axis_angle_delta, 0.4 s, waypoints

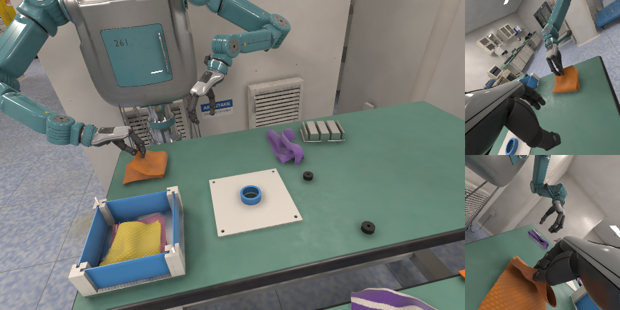R 383 -30 63, 1 46 -89, 2 89 46, 0, tips 15 39 125, 22 50 126, 5 49 126. L 344 186 140, 5 -7 -100, -65 76 -9, 63, tips 15 -8 124, 21 -85 125, 4 -86 125. Base. Camera 1102 175 503, -81 10 -57, 18 98 -8

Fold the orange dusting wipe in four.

right position: 0.0 -0.7 -0.4; rotation: 1.00 0.01 0.03 2.2; thumb: 0.3 2.3 -0.9; index: -0.3 -1.4 -0.6; middle: 0.0 -0.7 -0.4
left position: 0.0 0.0 0.0; gripper: 6.3; thumb: 0.0 0.0 0.1; index: 0.0 0.0 0.1; middle: 0.0 -0.1 0.0
